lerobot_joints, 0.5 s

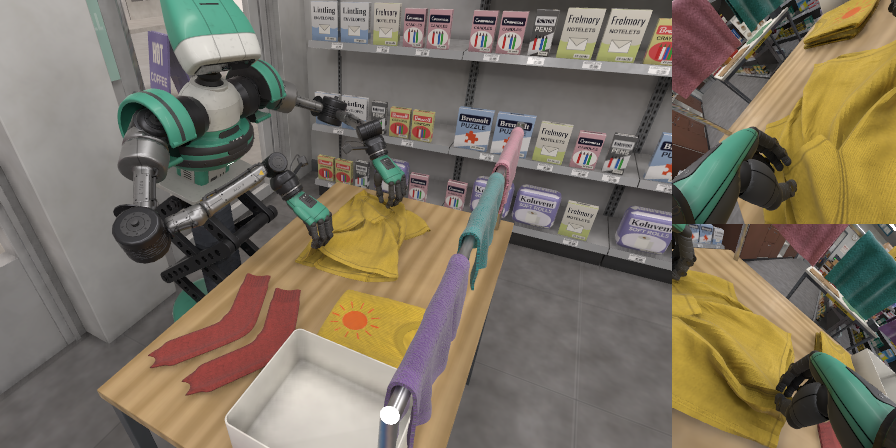R joints 61 50 -59 130 33 -89 66, 478 -121 65, 1 0 -100, 100 0 1, 0, tips 17 43 121, 21 58 124, 4 58 124, -12 56 122, -28 58 109. L joints 60 54 -53 111 54 -65 24, 553 168 47, -1 1 -100, -91 42 1, 20, tips 15 -30 125, 21 -64 125, 4 -64 125, -13 -65 122, -27 -67 110. Torso joints 172. Base. Camera 919 -850 666, -39 74 -55, 89 46 -2
{"right_j1.pos": 60.6, "right_j2.pos": 50.0, "right_j3.pos": -59.2, "right_j4.pos": 129.9, "right_j5.pos": 32.9, "right_j6.pos": -89.1, "right_j7.pos": 66.4, "right_grip.pos": 0, "right_thumb_x.pos": 16.6, "right_thumb_y.pos": 43.1, "right_thumb_z.pos": 121.2, "right_index_x.pos": 21.0, "right_index_y.pos": 57.9, "right_index_z.pos": 123.7, "right_middle_x.pos": 4.2, "right_middle_y.pos": 57.8, "right_middle_z.pos": 123.8, "right_ring_x.pos": -12.2, "right_ring_y.pos": 56.0, "right_ring_z.pos": 121.8, "right_little_x.pos": -27.9, "right_little_y.pos": 58.3, "right_little_z.pos": 109.4, "left_j1.pos": 60.2, "left_j2.pos": 54.2, "left_j3.pos": -53.2, "left_j4.pos": 110.6, "left_j5.pos": 54.0, "left_j6.pos": -64.8, "left_j7.pos": 24.2, "left_grip.pos": 21, "left_thumb_x.pos": 14.8, "left_thumb_y.pos": -29.6, "left_thumb_z.pos": 124.5, "left_index_x.pos": 20.7, "left_index_y.pos": -64.3, "left_index_z.pos": 125.4, "left_middle_x.pos": 3.9, "left_middle_y.pos": -64.5, "left_middle_z.pos": 125.3, "left_ring_x.pos": -12.8, "left_ring_y.pos": -64.7, "left_ring_z.pos": 122.0, "left_little_x.pos": -27.5, "left_little_y.pos": -66.7, "left_little_z.pos": 109.6, "t1.pos": 172.3, "forward.pos": 0.0, "left.pos": 0.0, "turn_left.pos": 0.0}

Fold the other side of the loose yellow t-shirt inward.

{"right_j1.pos": 60.6, "right_j2.pos": 50.1, "right_j3.pos": -59.2, "right_j4.pos": 130.0, "right_j5.pos": 32.9, "right_j6.pos": -89.1, "right_j7.pos": 66.4, "right_grip.pos": 0, "right_thumb_x.pos": 16.5, "right_thumb_y.pos": 43.5, "right_thumb_z.pos": 121.2, "right_index_x.pos": 21.0, "right_index_y.pos": 57.4, "right_index_z.pos": 123.3, "right_middle_x.pos": 4.2, "right_middle_y.pos": 57.7, "right_middle_z.pos": 123.8, "right_ring_x.pos": -12.2, "right_ring_y.pos": 55.9, "right_ring_z.pos": 121.8, "right_little_x.pos": -27.8, "right_little_y.pos": 58.3, "right_little_z.pos": 109.4, "left_j1.pos": 58.2, "left_j2.pos": 53.8, "left_j3.pos": -54.6, "left_j4.pos": 109.4, "left_j5.pos": 51.7, "left_j6.pos": -61.8, "left_j7.pos": 24.5, "left_grip.pos": 37, "left_thumb_x.pos": 14.7, "left_thumb_y.pos": -21.5, "left_thumb_z.pos": 124.5, "left_index_x.pos": 20.8, "left_index_y.pos": -71.8, "left_index_z.pos": 125.5, "left_middle_x.pos": 3.9, "left_middle_y.pos": -71.9, "left_middle_z.pos": 125.3, "left_ring_x.pos": -12.8, "left_ring_y.pos": -72.7, "left_ring_z.pos": 122.0, "left_little_x.pos": -27.5, "left_little_y.pos": -74.6, "left_little_z.pos": 109.6, "t1.pos": 172.0, "forward.pos": 0.0, "left.pos": 0.0, "turn_left.pos": 0.0}
